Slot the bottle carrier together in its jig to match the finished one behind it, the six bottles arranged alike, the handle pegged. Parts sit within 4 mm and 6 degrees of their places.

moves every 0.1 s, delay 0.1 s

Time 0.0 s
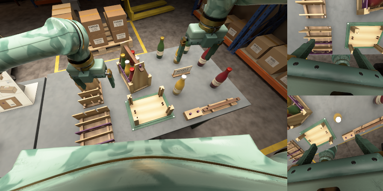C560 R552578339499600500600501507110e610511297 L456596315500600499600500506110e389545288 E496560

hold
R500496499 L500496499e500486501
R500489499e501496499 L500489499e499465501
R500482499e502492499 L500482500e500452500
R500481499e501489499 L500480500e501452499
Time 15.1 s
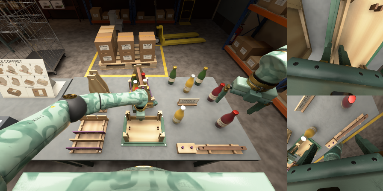C551 R596597315499600500588501453110e638531255 L498663332500600499500499400021e441576300 E500552

L488474480
L478480471
L468488464
L458495467
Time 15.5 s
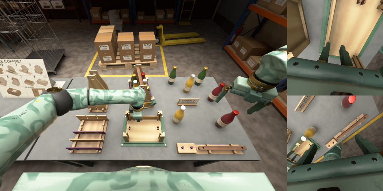C551 R596596315499600500588501453110e638531255 L495652326500600500500500400028e429571302 E500552

L452499475
L448502485
L446503494
L444503501
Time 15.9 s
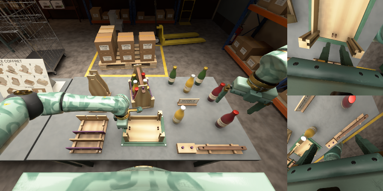C551 R596596315499600500588501453110e638531255 L474650314500600500500500400028e409569296 E500552

L445502505
L446501506
L445501504
L445502498
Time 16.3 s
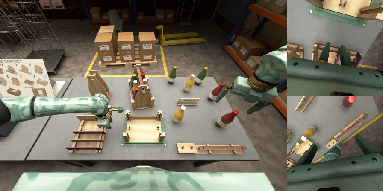C551 R596596315499600500588501453110e638531255 L451651315500600499500499400028e392565286 E500552

L446502491
L451503481
L456504471
L465505466
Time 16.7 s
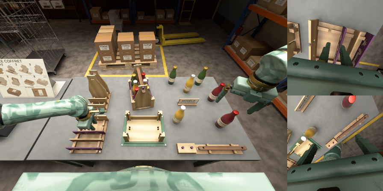C551 R596596315499600500588501453110e638531255 L429652312500600499500499400028e380560274 E500552

L473506467
L483509474
L491510483
L497506492
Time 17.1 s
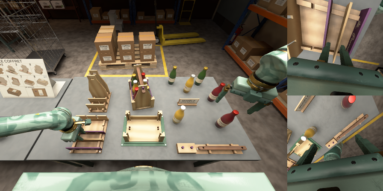C551 R596596315499600500588501453110e638531255 L417655299500600499500499400028e372557262 E500552

hold
hold
hold
L500507500
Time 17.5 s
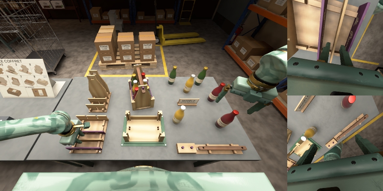C551 R596596315499600500588501453110e638531255 L416657297500600499500499400028e372557260 E500552

L500515501
L501517500e505507507
L501514500e505505507
L500508500
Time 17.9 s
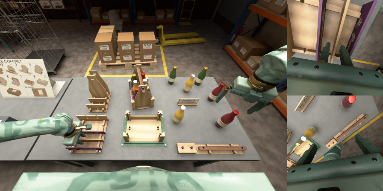C551 R596596315500600500588501453110e638531255 L416662297500600499500499400028e373560262 E500552

hold
hold
L500499500500500500472
hold
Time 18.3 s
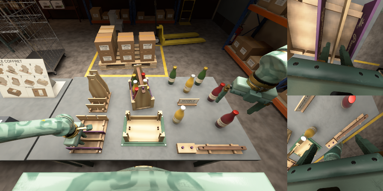C551 R596597315500600500588501453110e638531255 L416664297500600499500499400028e374561263 E500552

hold
hold
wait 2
L500491500
L501481500
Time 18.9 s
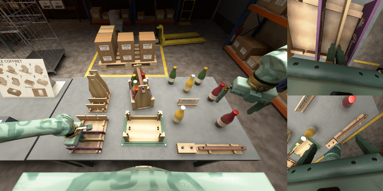C551 R596597315500600500588501453110e638531255 L416664297500600499500499400005e374561263 E500552

L503470499
L507463499
L516462499
L526466498
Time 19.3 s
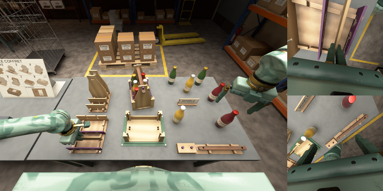C551 R596597315500600500588501453110e638531255 L417653297500600499500499400005e371555261 E500552

L538475496
L547483493
L552490489
L552493486
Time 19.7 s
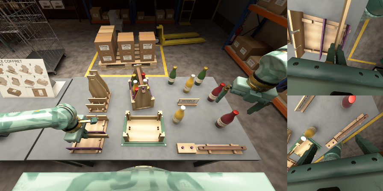C551 R596597315500600500588501453110e638531255 L429642296500600499500499400005e374555266 E500552

L552495483e528516535
L552495483
L552495485
L552495488
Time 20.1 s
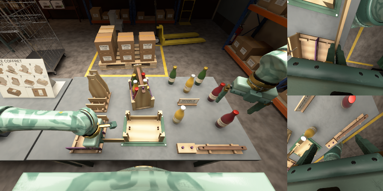C551 R596596315500600500588500453110e638531255 L454638289500600499500499400005e386562281 E500552

L553495494
L553494502
L551494512
L548495520
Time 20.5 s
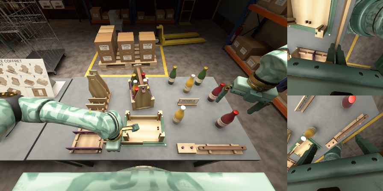C551 R596596315500600500588501453110e638531255 L476636286499600499500499400005e406568295 E500552

L541497525
L534499525
L523503520
L513506514
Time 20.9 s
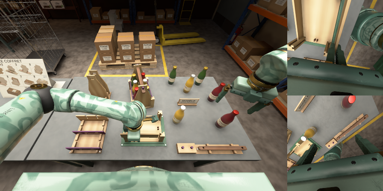C551 R596596315500600500588501453110e638531255 L494635296499600498500498400005e424567302 E500552

L505506506
hold
L499500500
hold
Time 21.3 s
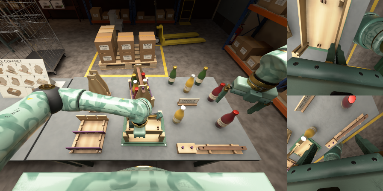C551 R596596315500600500588501453110e638531255 L498637299500600499500499400005e427569302 E500552

hold
hold
L500501500500500498500
L501502499500500497500
L500503499
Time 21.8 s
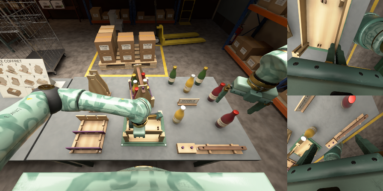C551 R596596315499600500588501453110e638531255 L498638299501600499500499400005e426569302 E500552

L499503500
L499503500
L499502499
L499503499500500501500
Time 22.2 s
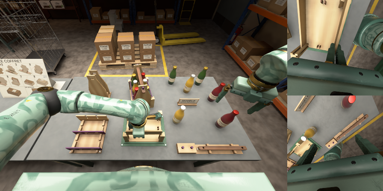C551 R596596315499600500588501453110e638531255 L498639299502600499500499400005e425570301 E500552

L500503500
L500502500500500501500
hold
hold
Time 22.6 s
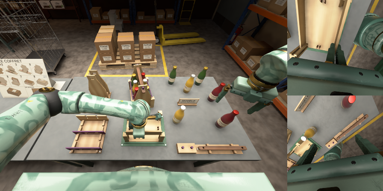C551 R596596315499600500588501453110e638531255 L498640299501600499500499400005e426571301 E500552

L500507500
L501517500500500501500
L501526499
L500531499
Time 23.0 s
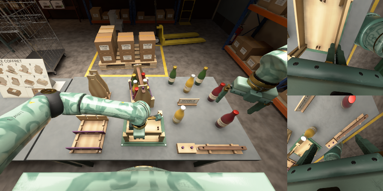C551 R596596315500600500588501453110e638531255 L498644299500600498500498400005e427573300 E500552

L500533500
L500531500
L500525500
L499517500
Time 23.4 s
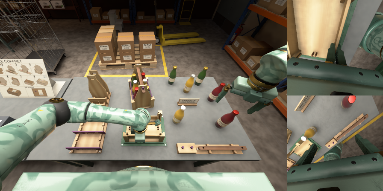C551 R596596315500600500588501453110e638531255 L498657299500600498500498400005e429580296 E500552

L499509499
hold
hold
hold
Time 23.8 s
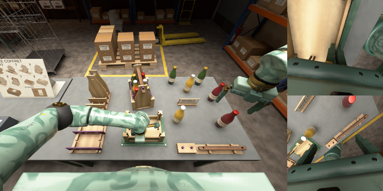C551 R596596315499600500588501453110e638531255 L498662299500600499500499400005e430583295 E500552

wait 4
L500500499500500500515
hold
hold
L500500500
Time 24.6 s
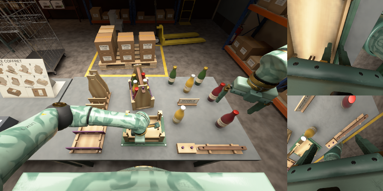C551 R596596315499600500588501453110e638531255 L498662299500600499500499400020e430583295 E500552

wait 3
L500491501500500500508
L500483504
L499478512
L496478519
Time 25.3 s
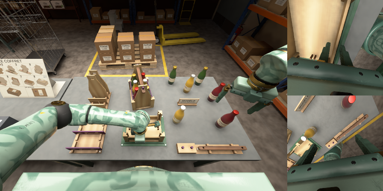C551 R596596315499600500588501453110e638531255 L498660299500600499500499400028e429581296 E500552

L489484526
L480491528500500500500
L468497523
L458499516
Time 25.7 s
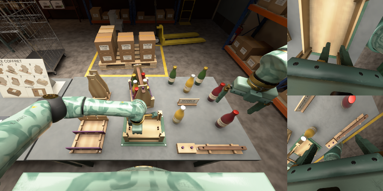C551 R596596315499600500588501453110e638531255 L494652310500600499500499400028e425575298 E500552

L451501507
L448501500501500500500
L447501495
L448500493
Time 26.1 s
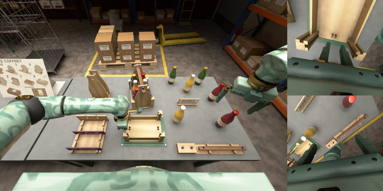C551 R596596315499600500588501453110e638531255 L477652314500600499500499400028e409572294 E500552

L447501491
L448501491
L447501491
L447501492
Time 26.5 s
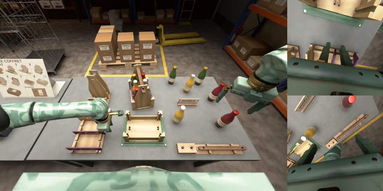C551 R596596315499600500588501453110e638531255 L454653311501600500500500400028e391568283 E500552

L447501494
L448502496
L452504498
L459505499
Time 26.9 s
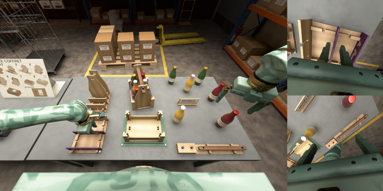C551 R596596315499600500588501453110e638531255 L432653308501600499500499400028e378562271 E500552

L471508500
L483510501
L492506501
L498502500
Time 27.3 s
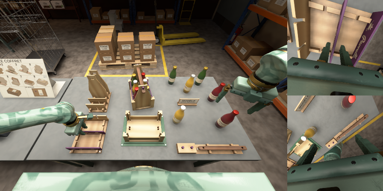C551 R596596315499600500588501453110e638531255 L417656308501600499500499400028e375560265 E500552

hold
hold
L501506500
L501513500
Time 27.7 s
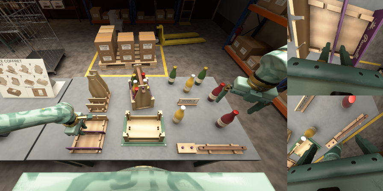C551 R596596315500600500588501453110e638531255 L416657308501600499500499400028e375560265 E500552

L501516499
L500513500
L500508500
hold
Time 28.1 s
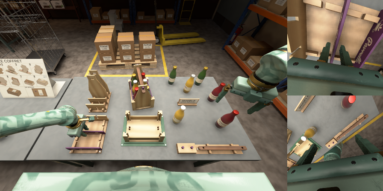C551 R596596315500600500588501453110e638531255 L416664308501600499500499400028e377563266 E500552

hold
L500499500500500500472
hold
hold
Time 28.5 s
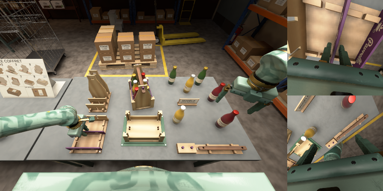C551 R596596315500600500588501453110e638531255 L416664308501600499500499400023e377564267 E500552

hold
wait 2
L500491499
L501482500
L506475501
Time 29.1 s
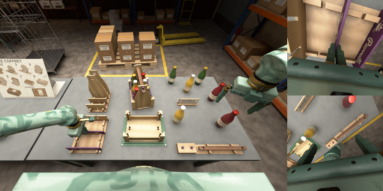C551 R596596315500600500588501453110e638531255 L416663308500600499500499400005e377563266 E500552

L513472502
L526473505
L537477506
L547482506e517504526
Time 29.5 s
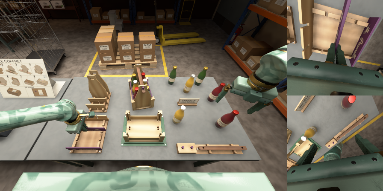C551 R596596315500600500588501453110e638531255 L422652309501600500500500400005e376560267 E500552

L551486504e522505530
L553489501
L552491498
L553491497
